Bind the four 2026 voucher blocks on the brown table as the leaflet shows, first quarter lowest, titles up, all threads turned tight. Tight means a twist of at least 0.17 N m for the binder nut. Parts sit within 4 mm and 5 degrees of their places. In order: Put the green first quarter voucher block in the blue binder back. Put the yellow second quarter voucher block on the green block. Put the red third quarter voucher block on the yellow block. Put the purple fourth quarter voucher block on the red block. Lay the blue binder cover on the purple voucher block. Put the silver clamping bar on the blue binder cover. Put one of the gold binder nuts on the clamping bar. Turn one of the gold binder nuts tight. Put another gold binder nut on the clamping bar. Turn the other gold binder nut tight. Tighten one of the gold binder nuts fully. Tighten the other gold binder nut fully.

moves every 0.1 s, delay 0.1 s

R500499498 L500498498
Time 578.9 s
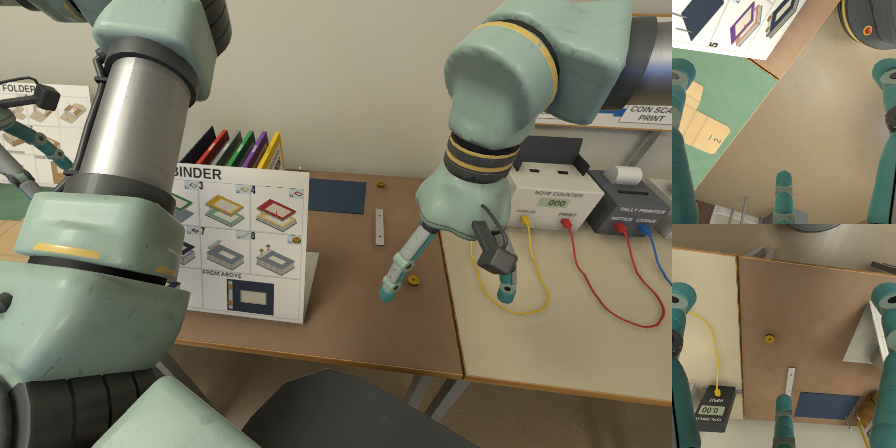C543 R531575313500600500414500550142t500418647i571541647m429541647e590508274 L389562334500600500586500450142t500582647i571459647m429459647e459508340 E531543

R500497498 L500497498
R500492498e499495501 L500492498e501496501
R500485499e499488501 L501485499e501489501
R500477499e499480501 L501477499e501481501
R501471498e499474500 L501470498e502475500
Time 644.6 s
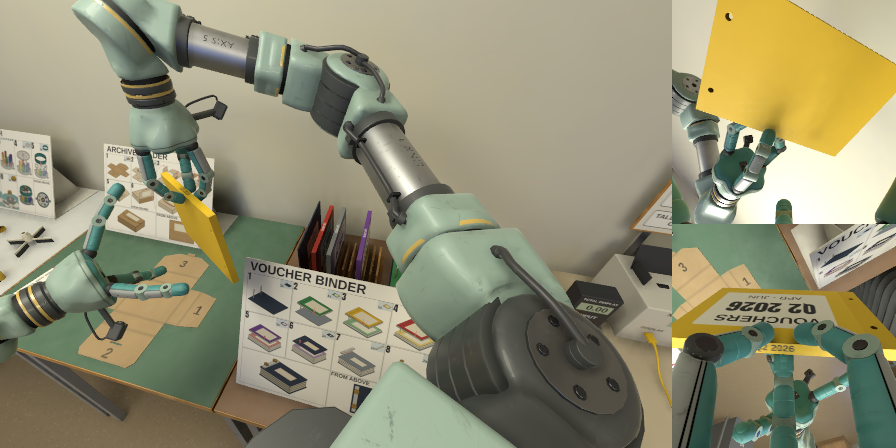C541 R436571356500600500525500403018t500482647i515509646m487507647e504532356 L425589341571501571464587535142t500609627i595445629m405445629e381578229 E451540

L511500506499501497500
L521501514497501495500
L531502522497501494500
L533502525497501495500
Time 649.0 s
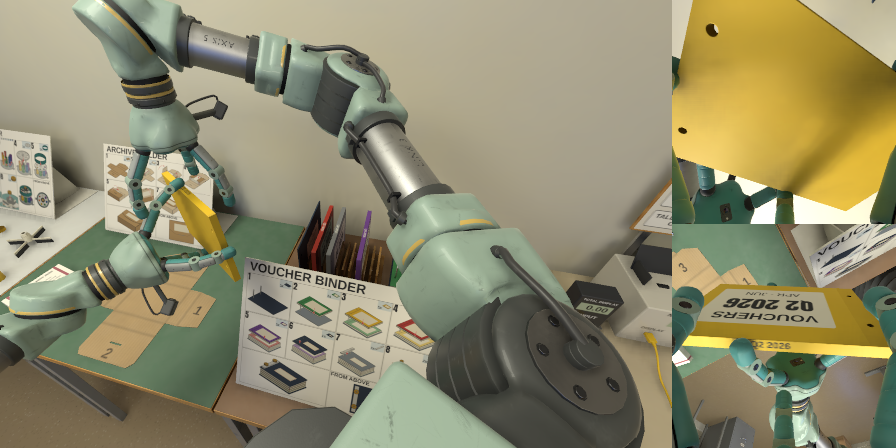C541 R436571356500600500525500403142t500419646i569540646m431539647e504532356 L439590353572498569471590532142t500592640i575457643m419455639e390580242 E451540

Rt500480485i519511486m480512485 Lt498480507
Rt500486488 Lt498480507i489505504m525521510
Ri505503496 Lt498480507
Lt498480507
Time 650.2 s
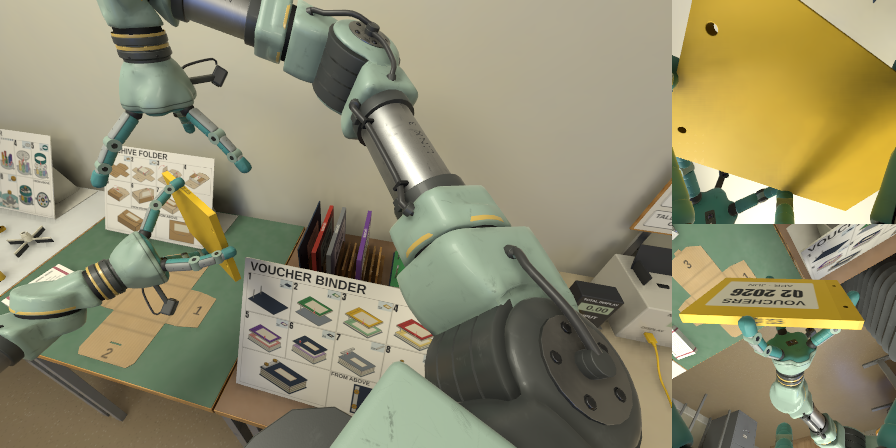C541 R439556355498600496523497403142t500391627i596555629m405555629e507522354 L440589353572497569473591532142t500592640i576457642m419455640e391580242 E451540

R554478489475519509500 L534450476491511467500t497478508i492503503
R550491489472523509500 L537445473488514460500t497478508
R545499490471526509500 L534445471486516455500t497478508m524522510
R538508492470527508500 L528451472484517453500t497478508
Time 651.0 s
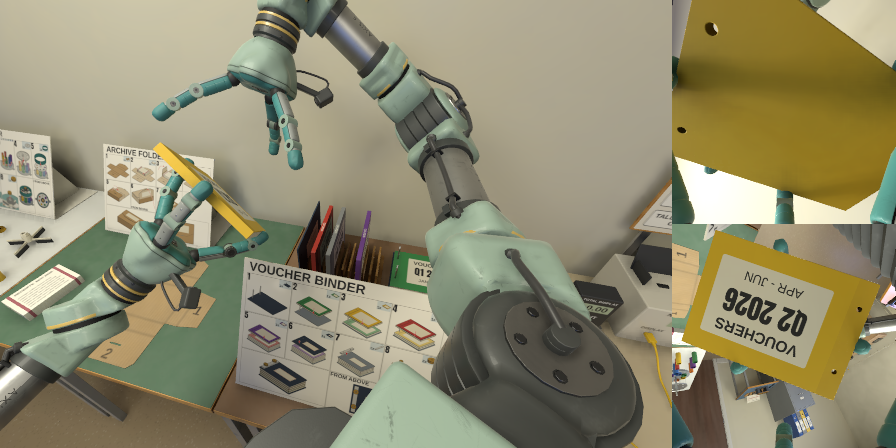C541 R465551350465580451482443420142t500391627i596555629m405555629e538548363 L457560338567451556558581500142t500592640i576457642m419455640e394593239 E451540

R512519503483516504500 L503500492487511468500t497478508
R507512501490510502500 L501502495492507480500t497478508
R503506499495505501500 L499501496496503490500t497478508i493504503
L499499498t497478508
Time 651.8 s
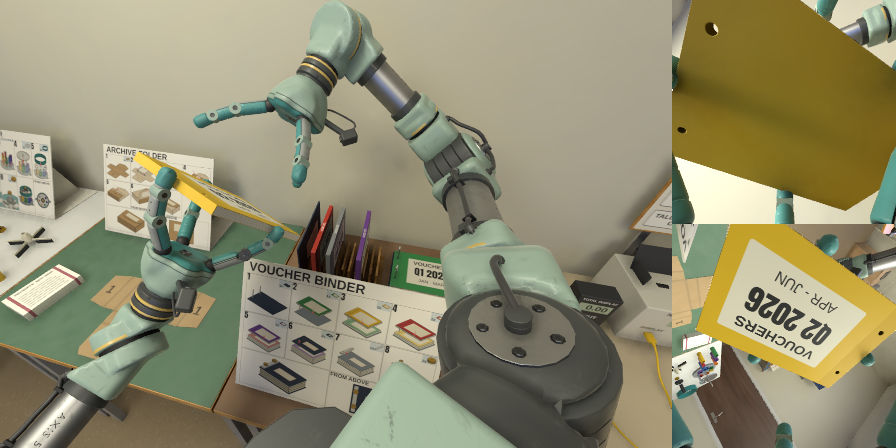C541 R470558351449565444470426440142t500391627i596555629m405555629e550562361 L458559336551435557585548479142t500592640i576457642m419455640e402606237 E451540

Lt497478508
R500500498 L501498497t497478508
Lt497478508
Lt497478508
Lt497478508
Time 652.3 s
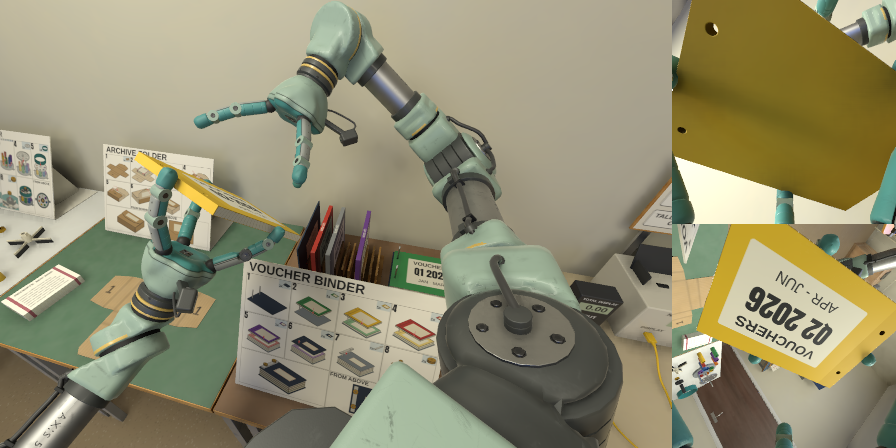C541 R470558352449566444470426440142t500391627i596555629m405555629e550562361 L458560336551435557585548479142t500592640i576457642m419455640e402606237 E451540

Lt497478508
R501498497 Lt497478508
Lt497478508
R497502493 Lt497478508
R491510487 Lt497478508
R485518480499500500500 Lt497478508
R482522476 Lt497478508
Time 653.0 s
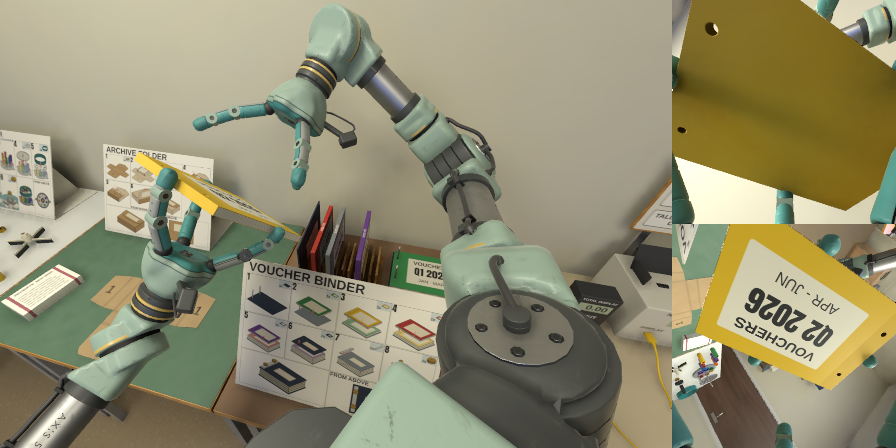C541 R469559350449566444470426440142t500391627i596555629m405555629e550563361 L458560336551435557585548479142t500592640i576457642m419455640e402606237 E451540

R481523476 Lt497478508
R483521477 Lt497477508
R487516482 Lt497477508
R492509488 Lt497478508
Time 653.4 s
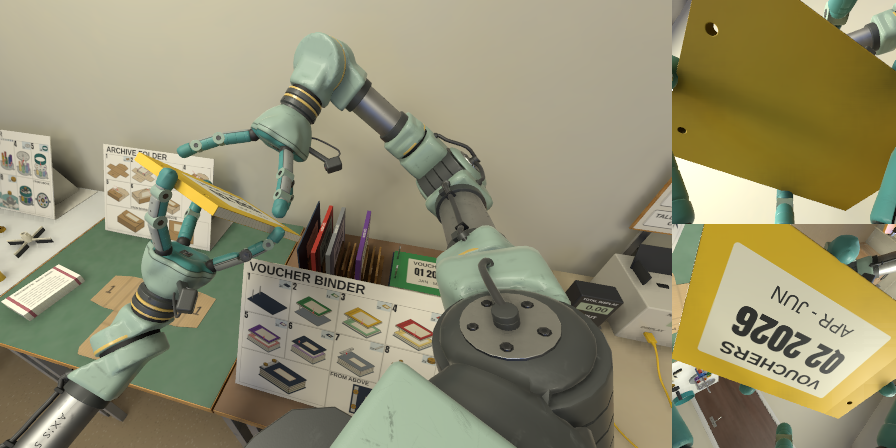C541 R463567343449565443470425441142t500391627i596555629m405555629e548569360 L458560336551435557585548479142t500592640i576457642m419455640e402606237 E451540

R497503494 Lt497478508
Lt497478508
Lt497478508
Lt497478508
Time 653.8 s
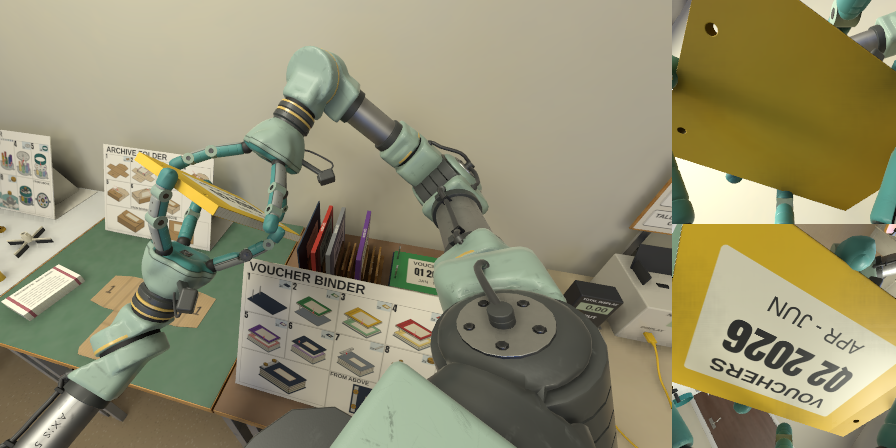C541 R461570341449565443470425441142t500391627i596555629m405555629e547571360 L458560336551435557585548479142t500592640i576457642m419455640e402606237 E451540

Rt500504503i496497503m504497503 Lt497478508i493503503
Rt500512510i488493509m511493509 Lt497478508
Rt500512510i489494508m511493509 Lt497478508
Rt500513510i490494507m510494508 Lt497478508
Rt500512508i492496505m507496505 Lt497478508
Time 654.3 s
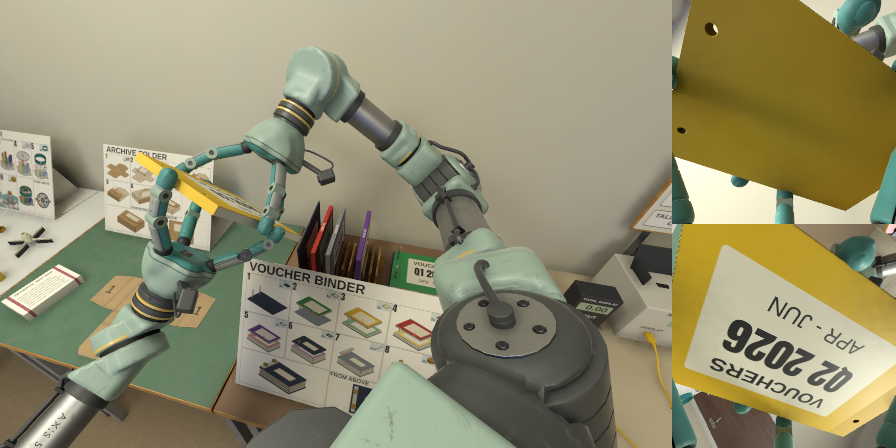C541 R461570341449565443470425441142t500402636i585550636m415549637e547571360 L458560336551435557585548479142t500592640i576457642m419455640e402606237 E451540

Rt500512508i488493509m503498502 Lt497478508
Rt500510506i495497504 Lt497478508
Rt500502500i494496503m512494506 Lt497478508
Rt500508502i485492506m522489510 Lt497478508
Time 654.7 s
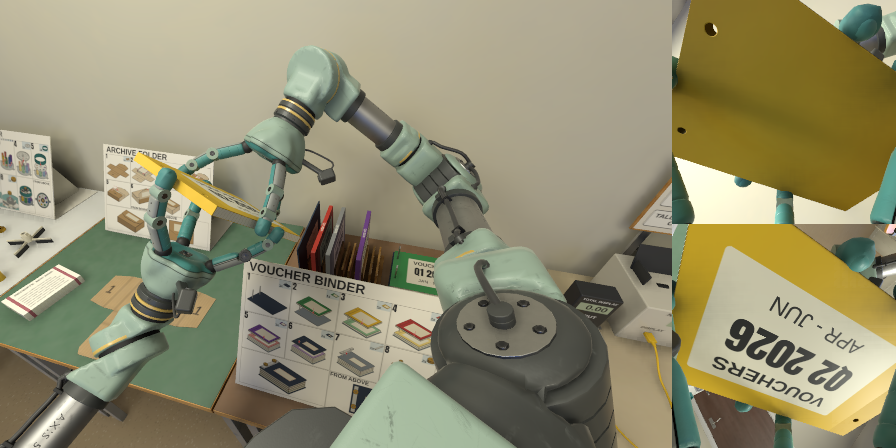C541 R461570341449565443470425441142t500410643i581547640m416548638e547571360 L458560336551436557585548478142t500592640i576457642m419454639e402606237 E451540

Rt500514504i477488508m530484511 Lt497478508
Rt500515505 Lt497478508
Ri477491508m527487510 Lt497478508
L501497499t497478508
Rm527488510 Lt497478508
Lt497478508
Lt497478508
Lt497478508
L501498499t498489505i497502502m512511507
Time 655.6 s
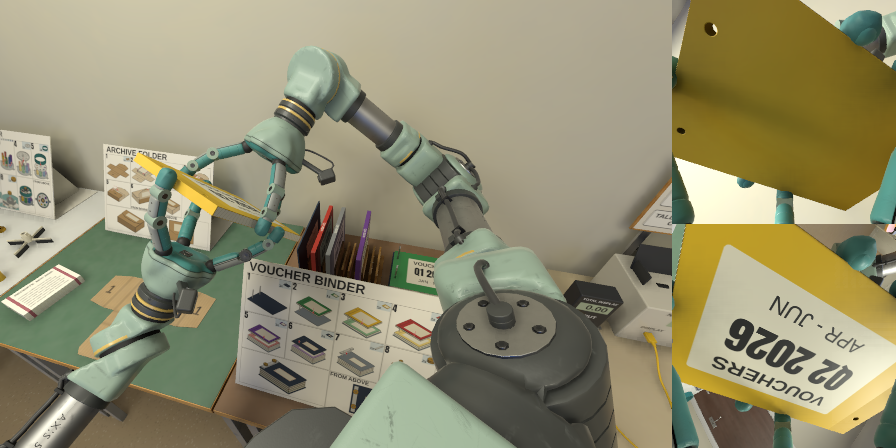C541 R461570341449565443470425441142t500412642i580544640m419545640e547571360 L458560336551435557585548479142t500593640i577457642m418454639e402607237 E451540

Lt500501500i500500501m500500501
Lt500502499i501499499m499499499
Ri477493508m528488510 Lt500502498i502499498m498499498
Lt500502497i503498496m498499497
Lt500508493i509494494m493496494
Lt500515487i515491490m487493491
Lt500513490i514491491m489493493
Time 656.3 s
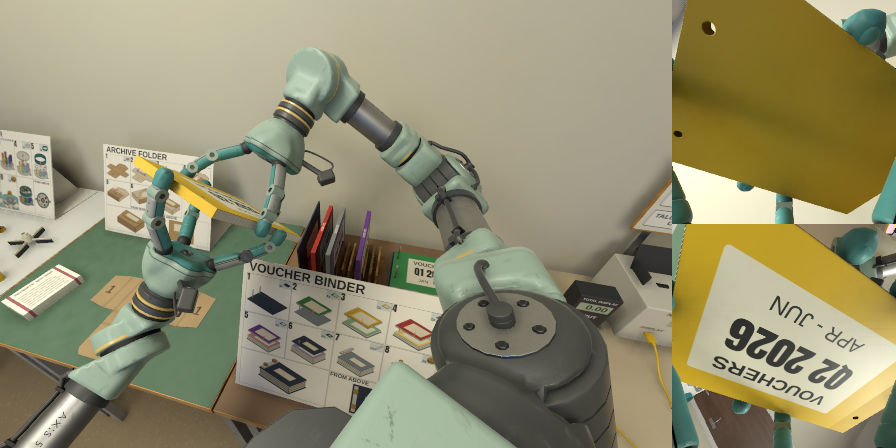C541 R461570341449565443470425441142t500412642i580544640m419545640e547571360 L458559336551435557585548479142t500598636i580454638m415452636e402606237 E451540

Lt500507495i510494493
Lt500503498
Ri476493508m528490510 Lt500501499
hold
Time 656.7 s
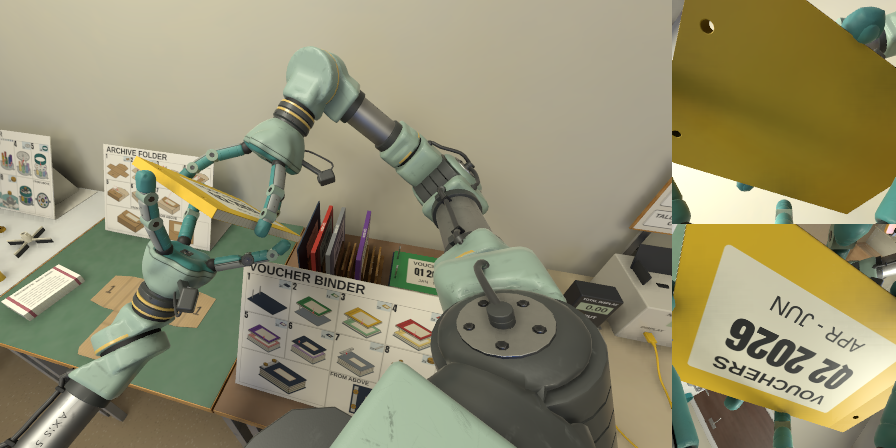C541 R461570341449565443470425441142t500412642i580545640m420544640e547571360 L458559336551435557585548479142t500609627i595445629m404445629e402606237 E451540

R505494503 L497503493
R512487510500502499500 L490512486
R524487522500507497500 L484519481503498506500
R537496532500515494500 L482521480508494516500
R548510540500522492500 L482519484513490529500
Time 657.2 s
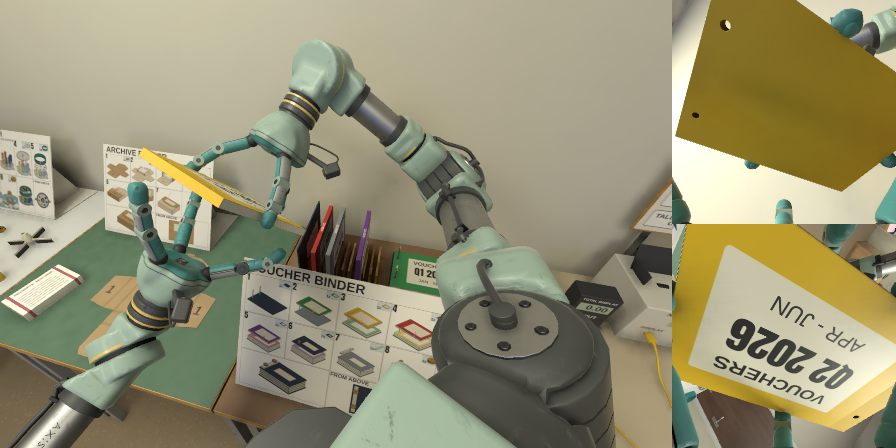C541 R464568344449566444468425442142t500413642i580545640m420545640e549569360 L456563333551436557585549479142t500609627i595445629m404445629e401607233 E451540

R554524543501526490500 L483517491517487538500
R557534542501526488500 L481517499519485544500
R556540540501525487500 L478520505519484546500
R555543537500524487500 L471524509518484547500
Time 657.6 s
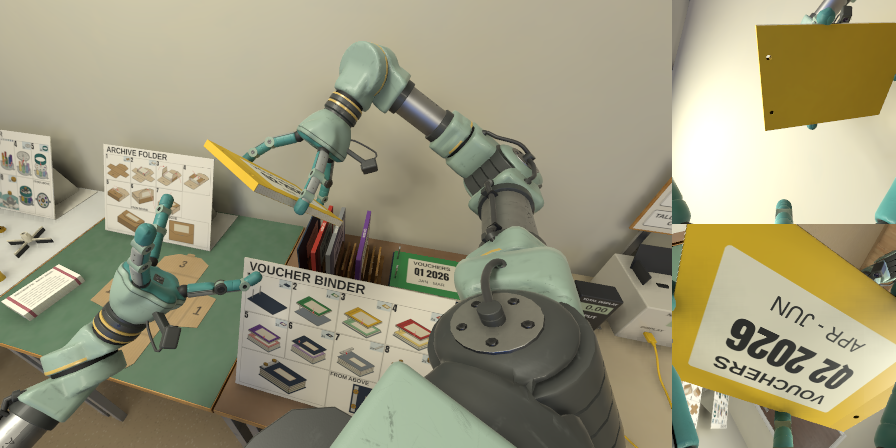C540 R480574359443571459446430453142t500413642i580545640m420545640e569564354 L450570330566448555562578500142t500609627i595445629m404445629e392600229 E451540

R555545534500523486500 L465527512517484547500
R555546532501522486500 L459527514516484546500
R556548529501520486500t500512504i475493508m528491509 L455527516514485544500
R557549527501519486500 L456525516512487540500
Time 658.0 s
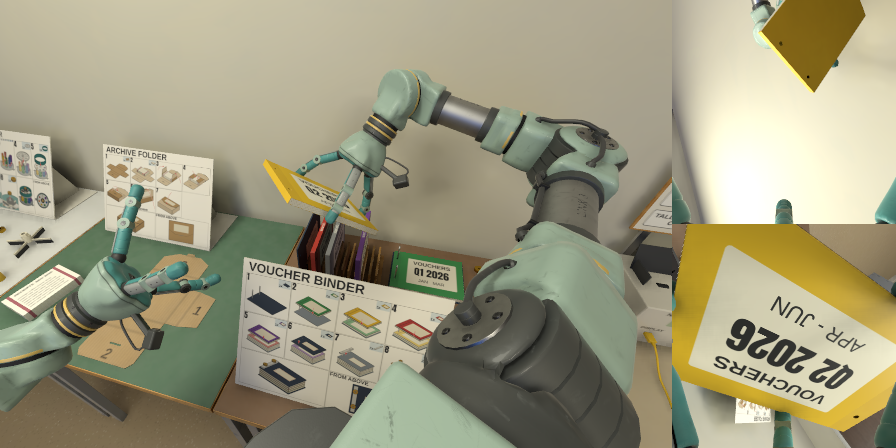C541 R497589372446580474426440470142t500413642i580545640m420545640e586551345 L440579334576475561512596525142t500609627i595445629m404445629e385589228 E451540

R558550525501518486500 L460521515509489533500
R558550524501517485500 L470514511507492524500
R559550522501516485500 L482507506
R559550520502515485500
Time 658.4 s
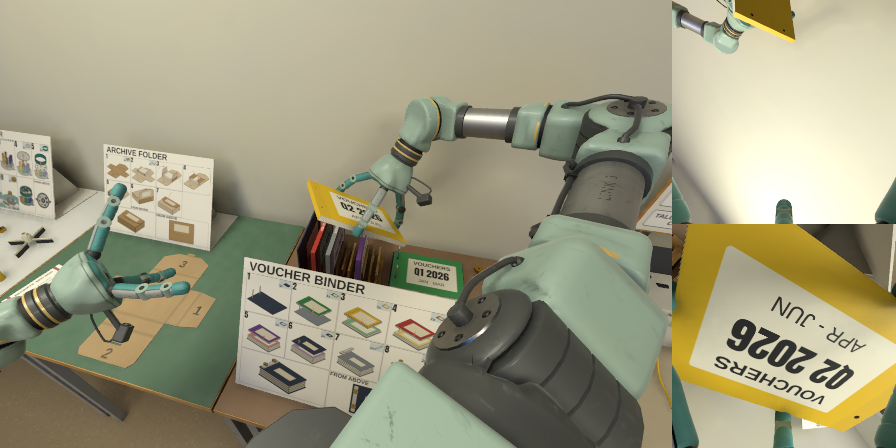C540 R516607382454588485413453487142t500413642i580545640m420545640e591540340 L426588340572497569470589535142t500609627i595445629m404445629e382581229 E451540

R559550518502514485500
R560549517502513484500
R560549516502513484500
R560550515502512484500
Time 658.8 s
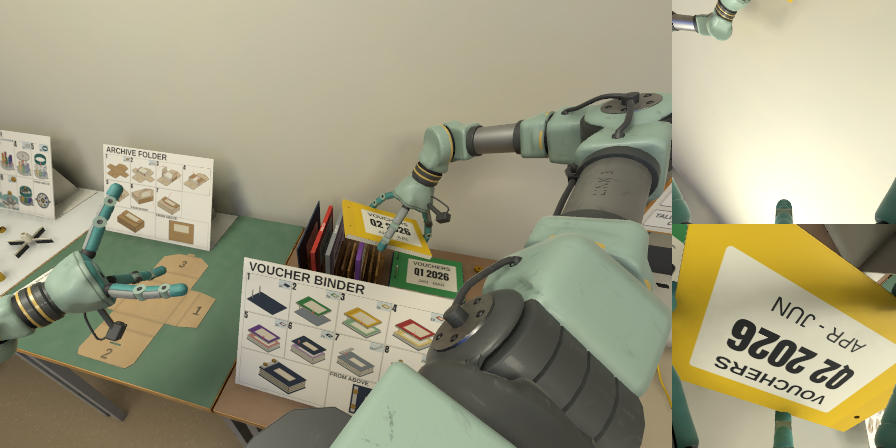C541 R535624389468594493405468501142t500413642i580546640m420545640e591539339 L424589341571500570465587536142t500609627i595445629m404445629e381580229 E451540

R560550514502512484500
R559550513503511485500t501510504i474493509m528492509
R558548511503510485500
R552544509503508486500
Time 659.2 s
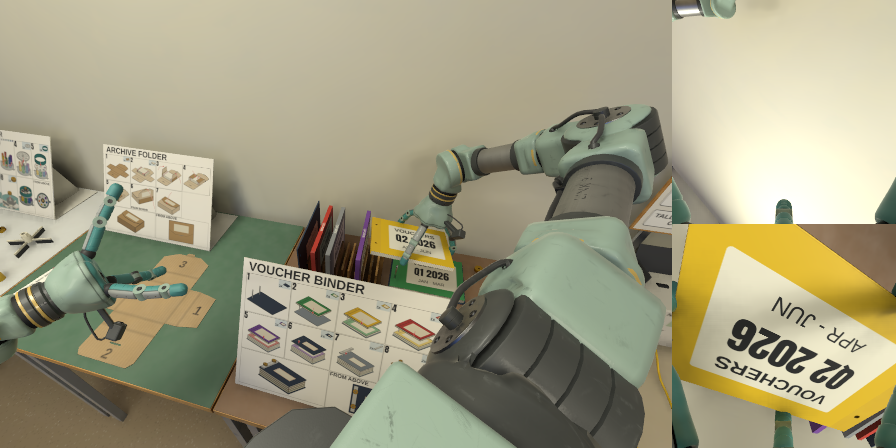C541 R555642395485599498402485514142t500413642i580546640m420545640e589544342 L424589341571500570465587535142t500609627i595445629m404445629e381580228 E451540

R544536507502507488500
R531526505502505491500
R518513502501503495500
hold
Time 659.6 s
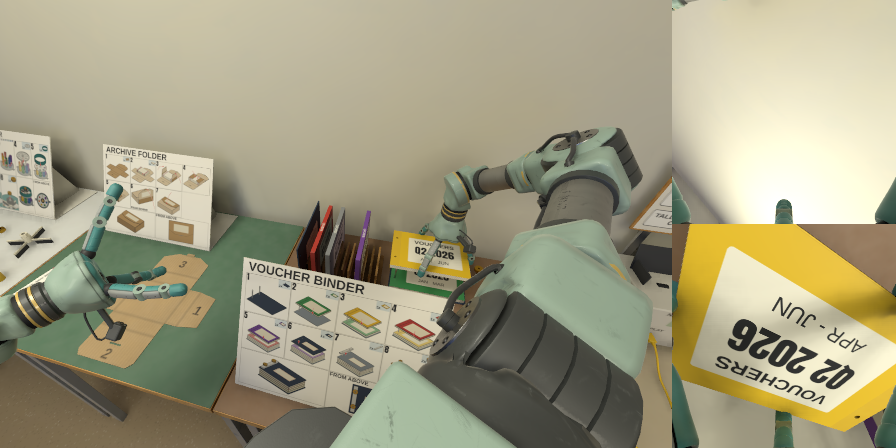C541 R571655398498600501403498522142t500413643i580546640m420546640e587553343 L424589340571500570465587535142t500609627i595445629m404445629e381580228 E451540

hold
hold
Rt501509503i473492509m528492509
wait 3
R499496499
Rt501508503i472492509m528493509
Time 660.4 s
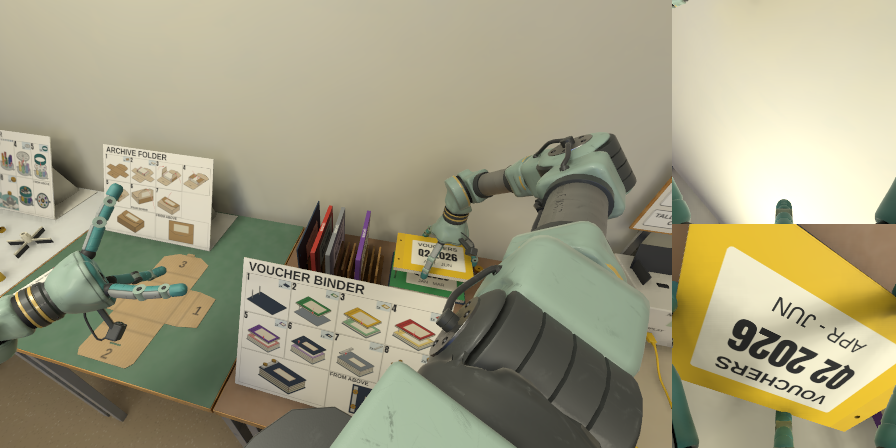C541 R573657399501600501403500523142t500414643i580546639m420546640e587554344 L424589340571500570465587535142t500609627i595445629m404445629e381580228 E451540

hold
hold
R500503497502501501500
R500508496503501501500
R501509495
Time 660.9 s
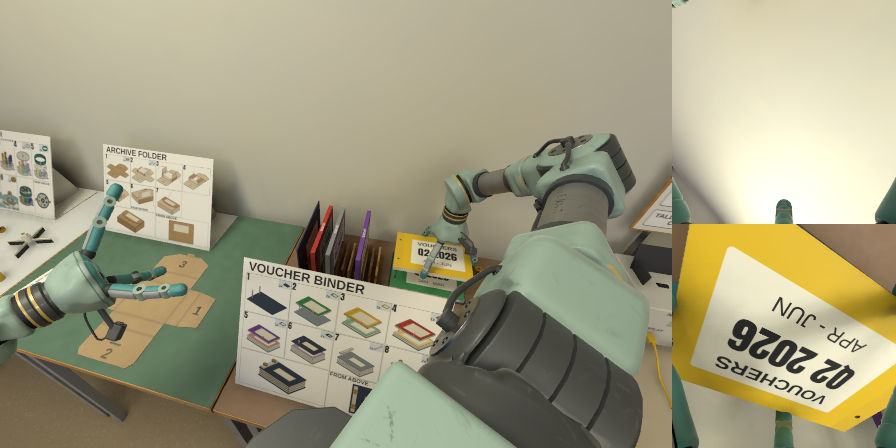C541 R573657399500600501403500524142t500413643i580546639m420546640e587554344 L424589341571500570465587535142t500609627i595445629m404445629e381580228 E451540

R501506496t501508503
R501503498t501507503
R500502499t501507503i471492510
R500503499t501507503
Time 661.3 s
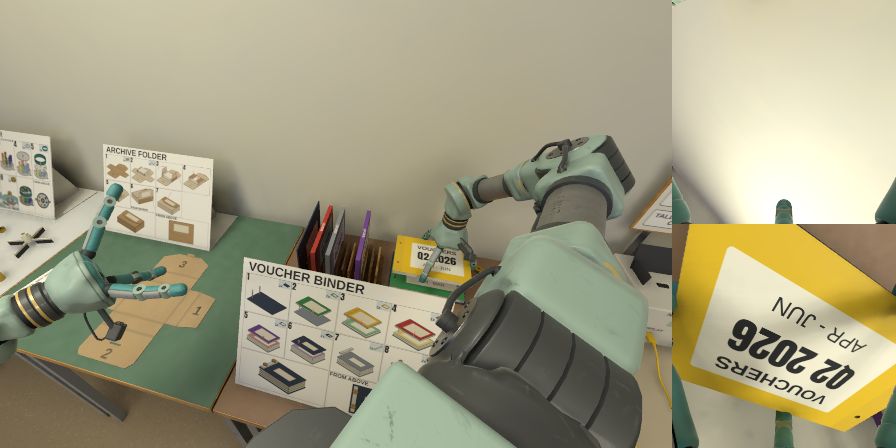C541 R573660398500600503403499524142t500413643i580546639m420546640e587555344 L424589341571500570465587535142t500609627i595445629m404445629e381580228 E451540

R500503498t501507503
Rt501507502
Rt501507502
Rt501507502
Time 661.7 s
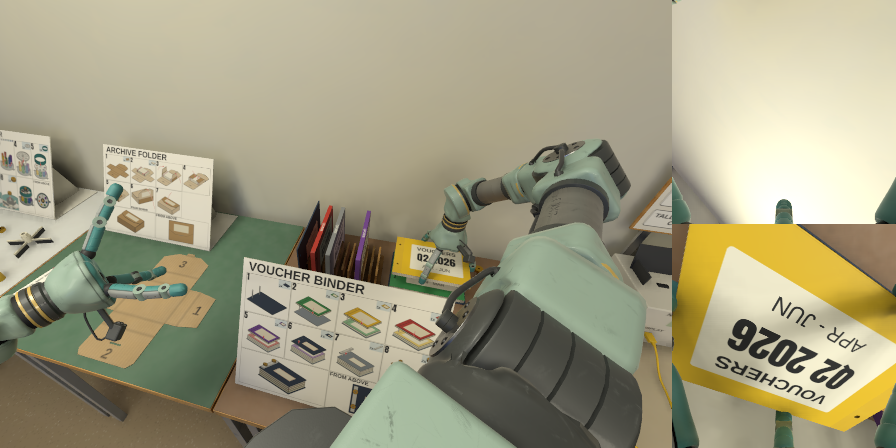C541 R573662398500600503403499524142t500413643i580546640m420546640e587557344 L424589341571500570465587535142t500609627i595445629m404445629e381580228 E451540

Rt501507503
Rt501507503
Rt502507503i470492509m529494509
R500501498t502507503
R500508498t502507503
R500514498t502507502
R500518499t502506502
